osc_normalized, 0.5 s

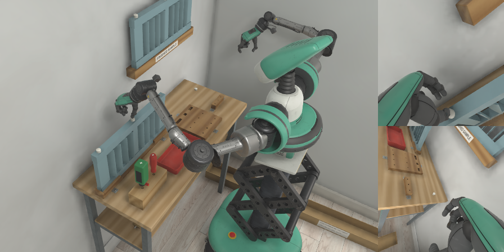R 401 -479 228, 1 -1 -100, 70 71 0, 41, tips 16 9 116, 15 85 118, 6 43 74, -9 40 66, -21 39 59. L 589 362 272, 1 0 -100, -100 -1 -1, 23, tips 14 -28 124, 24 -66 126, 7 -66 125, -10 -40 66, -22 -39 60. Base. Camera -174 1272 1291, 34 -65 -68, -86 -50 6

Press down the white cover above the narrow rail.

[0.000, 0.000, 0.000, 0.000, 0.000, 0.000, 0.16, 0.000, 0.000, 0.000, 0.000, 0.000, 0.000, 0.000, 0.000, 0.000, 0.000, 0.000, 0.000, 0.000, 0.000, 0.000, -0.003, 0.000, -0.068, -0.006, 0.008, -0.001, 0.49, 0.000, 0.000, 0.000, 0.000, 0.000, 0.000, 0.000, 0.000, 0.000, 0.000, 0.000, 0.000, 0.000, 0.000, 0.000, 0.000, 0.000, 0.000]
